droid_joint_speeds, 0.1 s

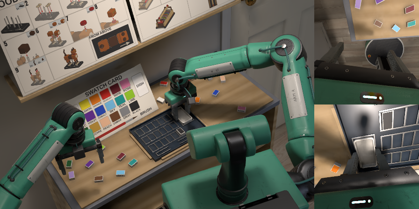R joints 116 18 -120 90 -64 70 46, 617 -60 33, 1 0 -100, -26 97 0, 43. L joints 107 72 -77 126 113 -110 59, 402 341 167, 0 0 -100, 0 -100 0, 110. Torso joints 440. Base. Camera -605 333 1331, 70 -17 -70, -32 -95 -8

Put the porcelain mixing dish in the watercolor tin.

[-0.02, -0.02, -0.01, -0.02, -0.01, 0.00, 0.00, 0.47, 0.00, 0.00, 0.00, 0.00, 0.00, 0.00, 0.00, 0.00, 0.001, 0.000, 0.000, 0.00]
